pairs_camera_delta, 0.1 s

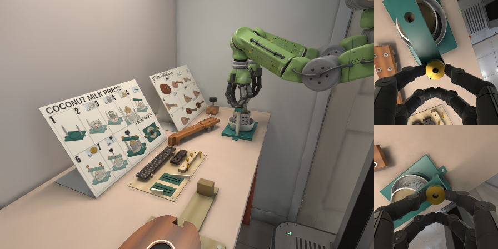R 305 -143 1020, 1 92 40, 87 -21 46, 20, tips 17 -18 145, 18 18 146, -18 5 141, -18 -5 141. L 213 -85 890, 2 92 40, 62 30 -73, 21, tips 20 17 147, 18 -19 146, -18 -5 142, -18 5 142. Base. Camera 440, -1 -92 -40

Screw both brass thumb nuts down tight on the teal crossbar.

R: position x=-1 y=+0 z=+0 rotation rx=+0.0 ry=+4.8 rz=+2.4 grip=-15 thumb thumb_x=+1 thumb_y=+30 thumb_z=-16 index index_x=+0 index_y=-42 index_z=-26 middle middle_x=+0 middle_y=-26 middle_z=-17 ring ring_x=+0 ring_y=+26 ring_z=-17 | L: position x=+0 y=+0 z=+0 rotation rx=+0.0 ry=+0.4 rz=+0.2 grip=-15 thumb thumb_x=-2 thumb_y=-29 thumb_z=-15 index index_x=+3 index_y=+40 index_z=-23 middle middle_x=+0 middle_y=+24 middle_z=-16 ring ring_x=+0 ring_y=-24 ring_z=-16 | base forward=+0 left=+0 turn_left=+0.0
